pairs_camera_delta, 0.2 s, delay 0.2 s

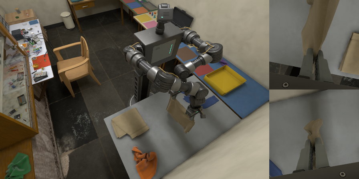R 428 218 971, 13 74 66, -87 41 -29, 6. L 327 68 1076, 4 63 78, -87 41 -28, 6. Base. Camera 2038, 1 -56 -83

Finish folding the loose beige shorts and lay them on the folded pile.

R: position x=+7 y=+16 z=-1 rotation rx=+0.8 ry=-0.3 rz=+0.3 grip=-2 | L: position x=+7 y=+14 z=-3 rotation rx=+0.7 ry=-0.3 rz=+0.2 grip=-2 | base forward=+3 left=+0 turn_left=-5.4
